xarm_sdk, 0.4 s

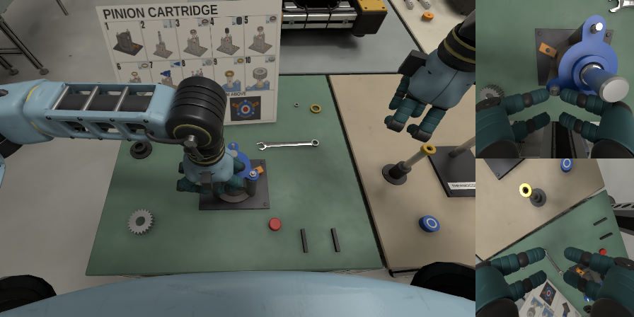R 371 -296 216, 1 1 -100, -86 51 0, 22, tips 19 -19 109, 19 19 109, -19 19 109, -19 -19 109. L 308 41 103, 0 0 -100, 0 -100 0, 12, tips 19 14 109, 19 -14 109, -19 -14 108, -19 14 109. Base. Camera 119 -3 543, 49 -1 -87, -3 -100 0
right.set_servo_cartesian([371.4, -296.0, 216.2, -179.9, 0.4, -120.8])
right.set_gripper_position(165)
right.move_thumb(18.7, -18.8, 108.9)
right.move_index(18.6, 19.1, 109.3)
right.move_middle(-18.6, 19.1, 109.3)
right.move_ring(-18.6, -18.9, 109.3)
left.set_servo_cartesian([308.4, 41.0, 103.1, -179.9, 0.0, -0.2])
left.set_gripper_position(88)
left.move_thumb(18.6, 13.5, 109.0)
left.move_index(18.6, -14.2, 109.3)
left.move_middle(-18.6, -13.8, 108.5)
left.move_ring(-18.6, 13.6, 108.8)
base.move(0.0, 0.0, 0.0)

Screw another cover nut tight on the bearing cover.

right.set_servo_cartesian([371.4, -295.9, 216.3, -179.9, 0.4, -120.8])
right.set_gripper_position(162)
right.move_thumb(18.7, -18.6, 109.4)
right.move_index(18.6, 19.0, 109.4)
right.move_middle(-18.6, 19.0, 109.4)
right.move_ring(-18.6, -18.8, 109.4)
left.set_servo_cartesian([308.4, 42.2, 102.8, -179.8, 0.0, -2.0])
left.set_gripper_position(10)
left.move_thumb(18.6, 8.5, 109.0)
left.move_index(18.6, -9.2, 109.3)
left.move_middle(-18.6, -9.8, 109.5)
left.move_ring(-18.6, 8.6, 108.8)
base.move(-0.1, 0.0, 0.0)
